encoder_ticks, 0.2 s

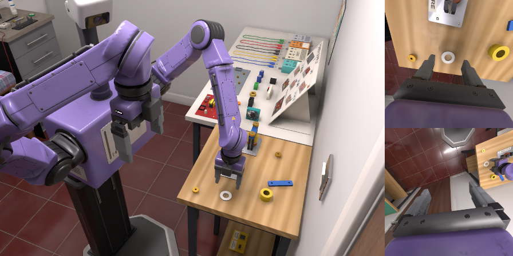R joints 162 36 61 85 27 -151 109, 378 -194 491, 0 0 -100, 0 100 0, 94. L joints 143 10 24 114 -23 -47 -25, 446 140 69, -1 1 -100, 99 17 0, 65. Torso joints 741. Base. Camera 728 -564 941, -40 66 -64, 85 52 0
3895,2455,2745,3014,2357,326,3288,94,3675,2160,2320,3342,1782,1515,1762,65,741,0,0,2048

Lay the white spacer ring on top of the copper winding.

3896,2454,2745,3015,2357,326,3288,94,3647,2136,2327,3325,1775,1541,1770,65,741,0,0,2048
